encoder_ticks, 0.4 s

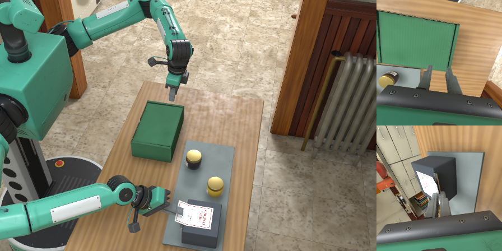R joints 108 65 -112 107 -114 37 -42, 700 -331 99, 74 25 -63, -64 -4 -77, 5. L joints 111 31 -97 94 113 -95 -117, 571 117 169, -10 0 -99, 0 100 0, 30. Torso joints 492. Base. Camera 853 -996 1172, -14 69 -71, 97 22 3
3272,2785,774,3266,751,2466,1571,5,3310,2397,943,3117,3336,965,714,30,492,0,0,2048

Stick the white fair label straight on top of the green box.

3268,2787,774,3266,744,2459,1577,2,3310,2397,943,3117,3336,965,714,30,492,0,0,2048
